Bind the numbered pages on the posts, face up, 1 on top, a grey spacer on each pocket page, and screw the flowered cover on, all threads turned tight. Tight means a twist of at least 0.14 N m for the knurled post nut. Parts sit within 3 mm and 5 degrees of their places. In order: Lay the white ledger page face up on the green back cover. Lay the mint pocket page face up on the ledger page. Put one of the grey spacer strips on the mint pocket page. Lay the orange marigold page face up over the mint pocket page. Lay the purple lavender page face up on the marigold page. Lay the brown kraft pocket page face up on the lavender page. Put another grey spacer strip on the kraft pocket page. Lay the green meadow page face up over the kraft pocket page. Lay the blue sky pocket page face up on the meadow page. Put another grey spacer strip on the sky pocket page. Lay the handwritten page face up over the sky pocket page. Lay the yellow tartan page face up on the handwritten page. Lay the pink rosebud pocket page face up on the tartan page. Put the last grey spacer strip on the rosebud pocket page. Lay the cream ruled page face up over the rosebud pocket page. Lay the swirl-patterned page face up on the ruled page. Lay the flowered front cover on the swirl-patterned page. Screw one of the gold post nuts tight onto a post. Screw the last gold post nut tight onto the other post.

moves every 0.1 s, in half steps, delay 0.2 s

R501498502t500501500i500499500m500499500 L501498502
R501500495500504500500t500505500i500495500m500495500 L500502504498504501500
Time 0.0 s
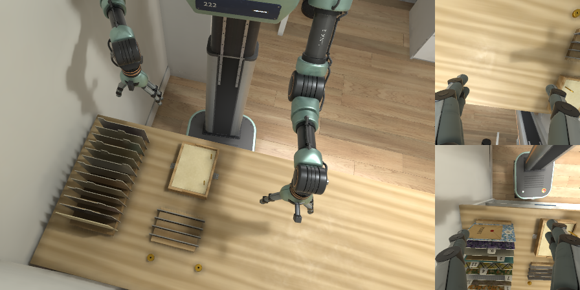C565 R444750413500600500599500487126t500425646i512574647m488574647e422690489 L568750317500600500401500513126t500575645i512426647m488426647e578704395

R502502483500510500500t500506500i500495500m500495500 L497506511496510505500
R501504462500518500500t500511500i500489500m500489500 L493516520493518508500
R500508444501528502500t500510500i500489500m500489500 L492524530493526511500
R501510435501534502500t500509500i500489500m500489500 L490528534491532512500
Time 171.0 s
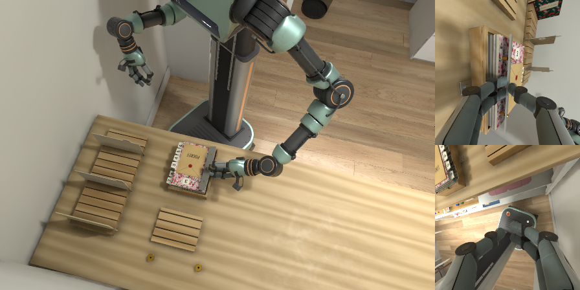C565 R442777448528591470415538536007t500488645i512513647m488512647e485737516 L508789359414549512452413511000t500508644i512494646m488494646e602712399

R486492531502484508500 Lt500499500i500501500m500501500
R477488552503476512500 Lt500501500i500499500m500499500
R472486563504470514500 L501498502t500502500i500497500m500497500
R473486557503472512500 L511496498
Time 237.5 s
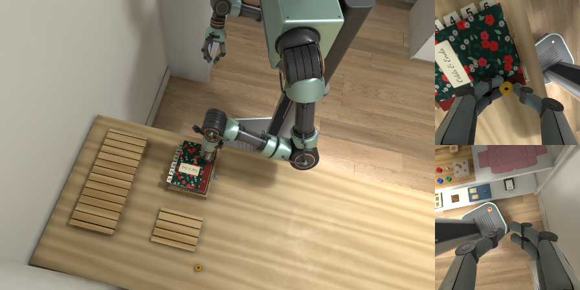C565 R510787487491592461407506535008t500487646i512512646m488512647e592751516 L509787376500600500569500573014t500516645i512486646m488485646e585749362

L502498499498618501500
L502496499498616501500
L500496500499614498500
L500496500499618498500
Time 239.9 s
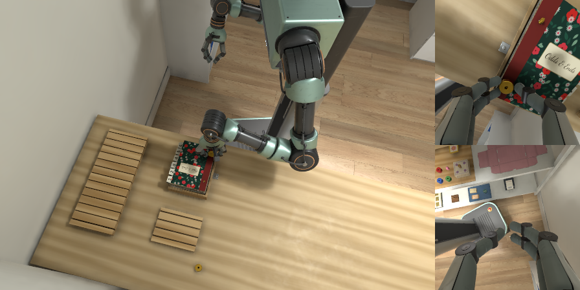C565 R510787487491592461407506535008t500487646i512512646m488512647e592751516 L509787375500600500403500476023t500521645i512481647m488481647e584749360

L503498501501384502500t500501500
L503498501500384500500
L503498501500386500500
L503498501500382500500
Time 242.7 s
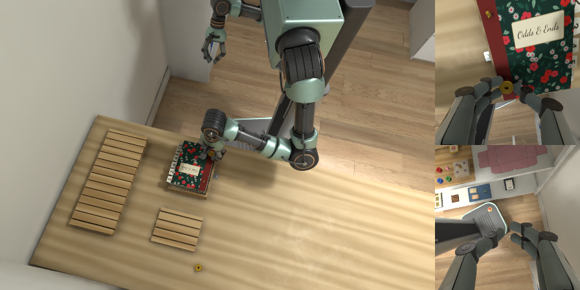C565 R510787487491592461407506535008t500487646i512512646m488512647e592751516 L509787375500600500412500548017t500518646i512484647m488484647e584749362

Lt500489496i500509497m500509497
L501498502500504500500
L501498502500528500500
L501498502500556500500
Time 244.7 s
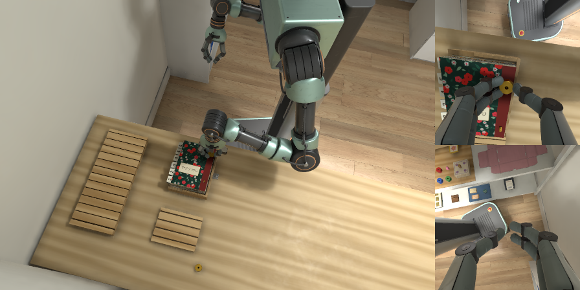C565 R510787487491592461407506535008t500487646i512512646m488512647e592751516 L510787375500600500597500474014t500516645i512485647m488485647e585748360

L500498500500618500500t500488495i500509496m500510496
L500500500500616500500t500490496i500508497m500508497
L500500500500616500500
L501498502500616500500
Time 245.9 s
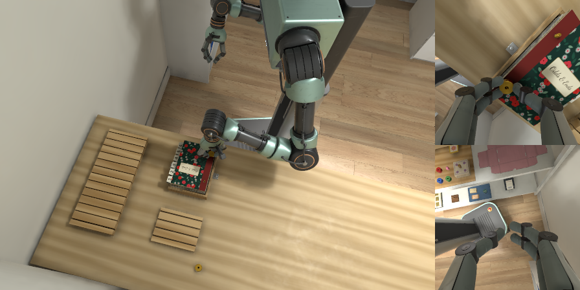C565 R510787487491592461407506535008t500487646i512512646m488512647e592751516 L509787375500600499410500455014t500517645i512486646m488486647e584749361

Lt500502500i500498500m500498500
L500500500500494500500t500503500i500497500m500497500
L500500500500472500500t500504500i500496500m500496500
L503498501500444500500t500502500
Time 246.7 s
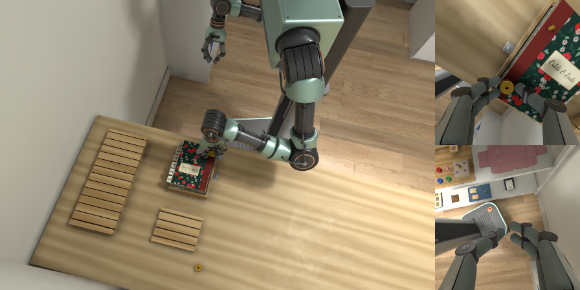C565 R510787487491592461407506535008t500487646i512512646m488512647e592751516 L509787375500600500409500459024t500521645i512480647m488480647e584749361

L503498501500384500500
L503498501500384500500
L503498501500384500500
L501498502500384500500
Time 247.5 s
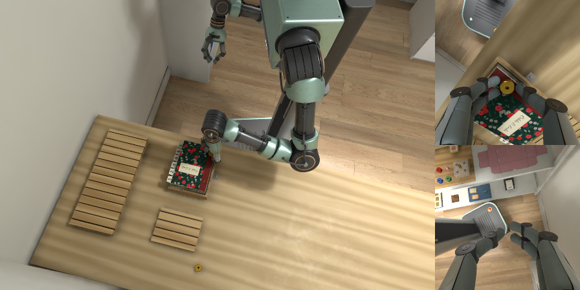C565 R510787487491592461407506535008t500487646i512512646m488512647e592751516 L509787375500600500551500414026t500522645i512479647m488479647e584748360

L503498501500384500500
L501498502500382500500
L501498502500382500500
L501498502500384500500
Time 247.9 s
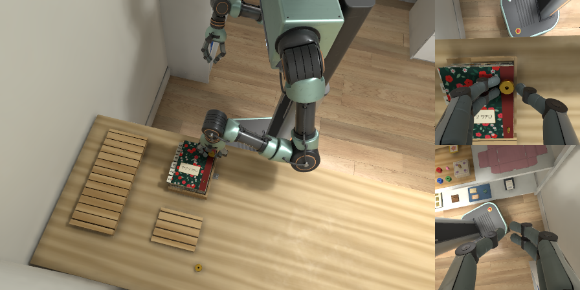C565 R510787487491592461407506535008t500487646i512512646m488512647e592751516 L510787375500600500598500480026t500522645i512479647m488479647e585748360

L501498502500386500500
L499500503500382500500
L499500503500384500500
L501498502500384500500
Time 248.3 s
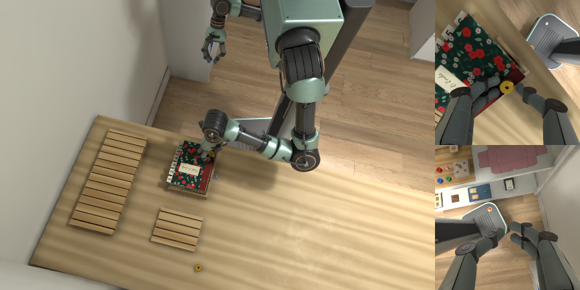C565 R510787487491592461407506535008t500487646i512512646m488512647e592751516 L510787375500600500580500560026t500522645i512479647m488479647e585748360

L501498502500382500500
L500498500500384500500
L498498501500382500500
L500498500500384500500t500496500i500504500m500505500
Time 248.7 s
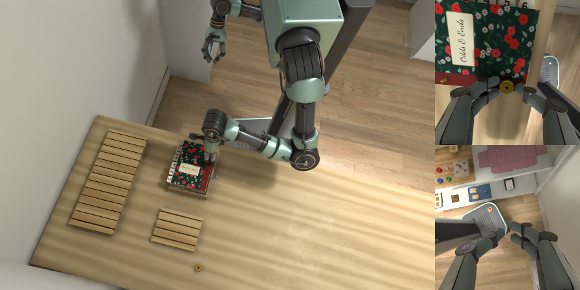C565 R510787487491592461407506535008t500487646i512512646m488512647e592751516 L509787376500600500509500600026t500522645i512479647m488479647e585749361

L500500500500384500500t500495500i500505500m500506500
L500500500500392500500t500495500i500505500m500506500
L501498502500430500500t500495500i500505500m500506500
L501498502500472500500t500499500i500501500m500502500
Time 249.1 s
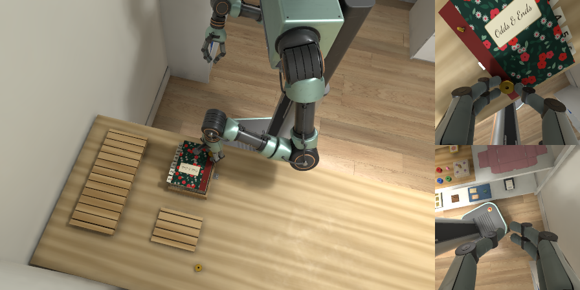C565 R510787487491592461407506535008t500487646i512512646m488512647e592751516 L509787375500600500431500573020t500519645i512482647m488482647e584749361

Lt500494497i500505498m500505497
Lt500488495i500510496m500510496
Lt500484493i500513495m500513495
Li500512495
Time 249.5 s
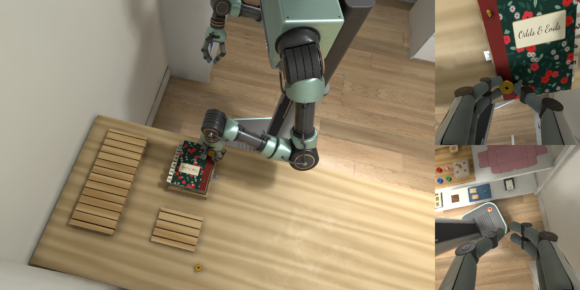C565 R510787487491592461407506535008t500487646i512512646m488512647e592751516 L509787375500600500412500547017t500518646i512484647m488485647e584749361

L503496501500504500500
L503496501500528500500t500489496i500508497m500508497
L501498502500556500500
L501498502500586500500
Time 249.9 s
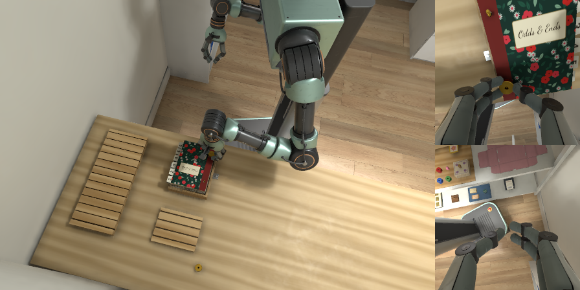C565 R510787487491592461407506535008t500487646i512512646m488512647e592751516 L509787375500600500413500549014t500517645i512485646m488486646e584749361

L501496502500604500500
L501496502500614500500
L501498502500616500500
L503498501501616502500
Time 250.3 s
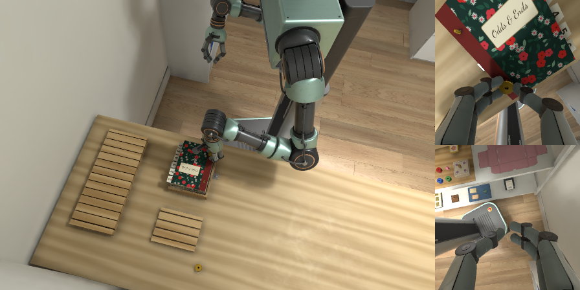C565 R510787487491592461407506535008t500487646i512512646m488512647e592751516 L509787375500600500443500582014t500517645i512485646m488486647e584749362

L503496501501618502500
L503496501500618500500
L503498501500616500500
L503498501500616500500
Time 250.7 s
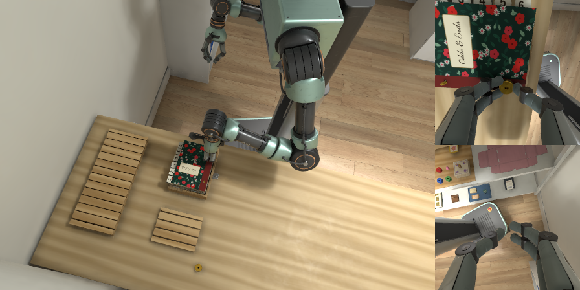C565 R510787487491592461407506535008t500487646i512512646m488512647e592751516 L509787376500600500534500594014t500517645i512485646m488486647e585749361

L503498501500618500500
L502496499500618500500
L500496500500616500500
L500498500500618500500
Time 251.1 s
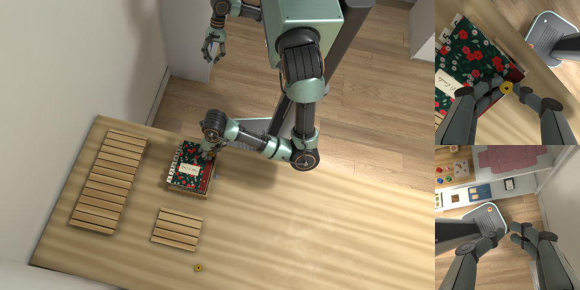C565 R510787487491592461407506535008t500487646i512512646m488512647e592751516 L510787375500600500593500537014t500517645i512485646m488486647e585749361

L500498500500616500500
L500496500500616500500
L500496500501616502500
L501496502501616502500
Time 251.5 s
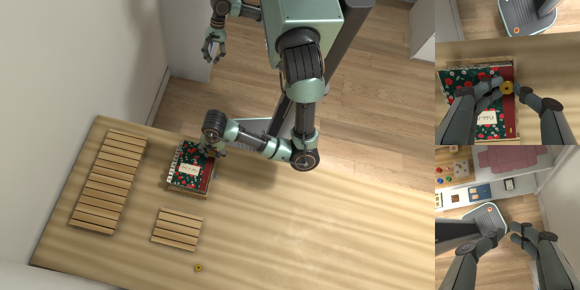C565 R510787487491592461407506535008t500487646i512512646m488512647e592751516 L509787375500600500589500455014t500517645i512485646m488486647e585749361

L501498502500618500500
L501498502500614500500
L501496502500616500500i500509497m500509496
L501496502498616501500i500508497m500509497
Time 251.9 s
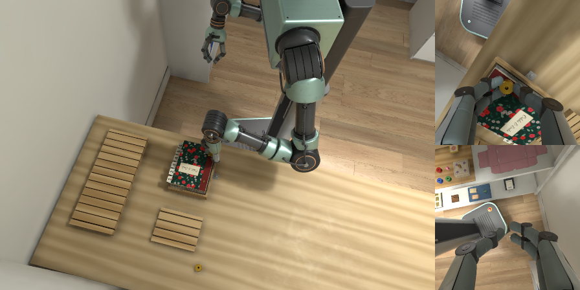C565 R510787487491592461407506535008t500487646i512512646m488512647e592751516 L509787375500600500526500403014t500517645i512485646m488486647e585748360

L499496503498618501500
L499496503500616500500
L499496503500618500500
L501496502500614500500
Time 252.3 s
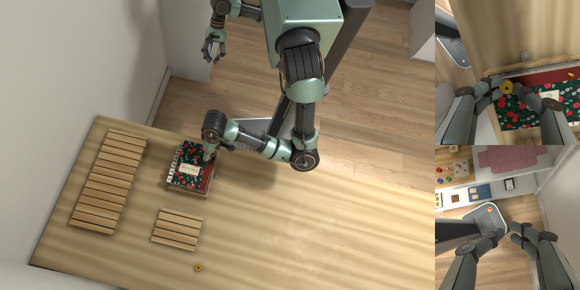C565 R510787487491592461407506535008t500487646i512512646m488512647e592751516 L509787375500600500454500411014t500517645i512485646m488486647e584749361

L502496503500608500500t500492497i500506498m500506498
L501498502500568500500t500497499i500502499m500502499
L501498502500528500500t500501500i500499500m500499500
L501496502t500502500i500498500m500498500
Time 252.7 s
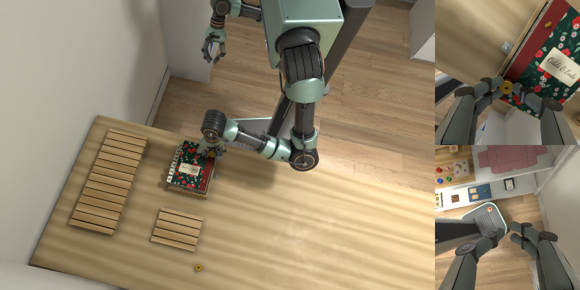C565 R510787487491592461407506535008t500487646i512512646m488512647e592751516 L509787375500600500401500483014t500517645i512485646m488486647e584749361

L501496502500494500500t500503500i500497500m500497500
L501498502501472502500t500503500i500497500m500497500
L502498499500444500500i500497500
L502498499500416500500
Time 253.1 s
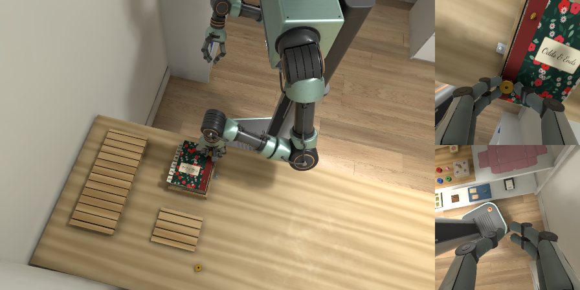C565 R510787487491592461407506535008t500487646i512512646m488512647e592751516 L509787375500600500400500494020t500519645i512482647m488483647e584749361

L502498499500396500500m500498500
L503500501500388500500
L503500501500384500500
L503498501500386500500t500501500
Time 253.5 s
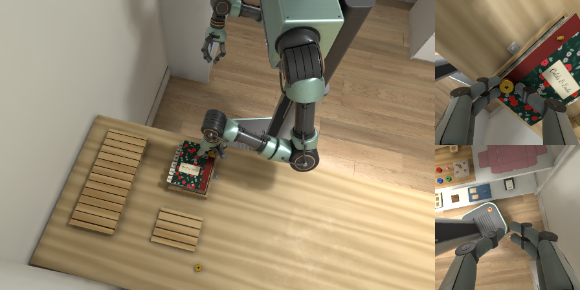C565 R510787487491592461407506535008t500487646i512512646m488512647e592751516 L509787375500600500413500451024t500521646i512480647m488481647e584749360

L502498499500384500500
L503498501500384500500
L503498501499386498500
L503498501500382500500
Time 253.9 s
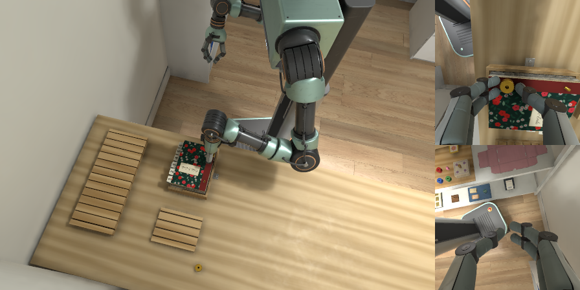C565 R510787487491592461407506535008t500487646i512512646m488512647e592751516 L509787375500600500489500401026t500522646i512479647m488480647e585748360

L501498502500386500500
L501498502500384500500
L501498502500382500500
L501500502500386500500
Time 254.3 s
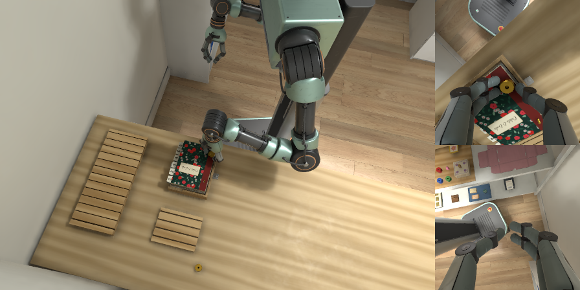C565 R510787487491592461407506535008t500487646i512512646m488512647e592751516 L509787375500600500566500425026t500522646i512479647m488480647e585748360

L502500503500386500500
L501498502500386500500
L501498502500382500500
L501498502500378500500
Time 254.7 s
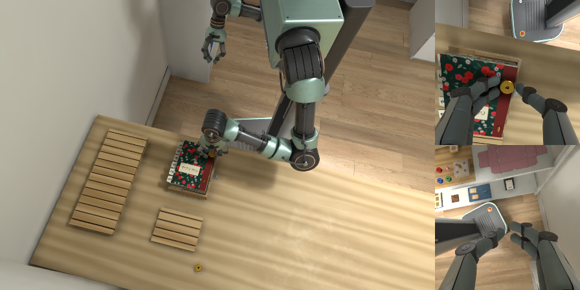C565 R510787487491592461407506535008t500487646i512512646m488512647e592751516 L509787375500600500600500500026t500522646i512479647m488480647e585749361

L501498502500380500500
L501498502500380500500
L501498502500380500500
L498498501500382500500
